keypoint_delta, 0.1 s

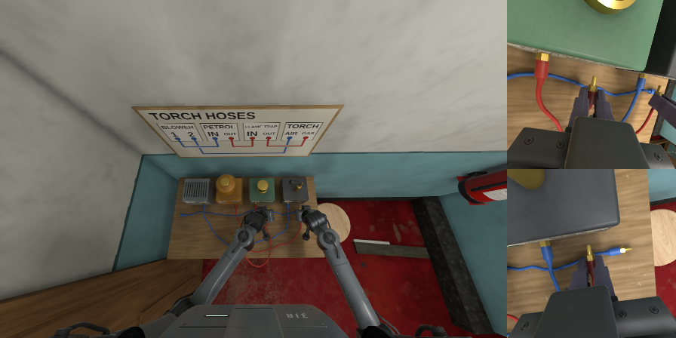R 244 898 112, 0 96 29, 100 0 2, 13. L 78 896 111, 36 89 30, 93 -38 1, 13. Base. Head 0 69. Camera 1757, 0 93 36, 100 0 0

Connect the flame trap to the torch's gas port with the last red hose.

R504499510513500499487500499 L497501509487505501511495501 B500500500
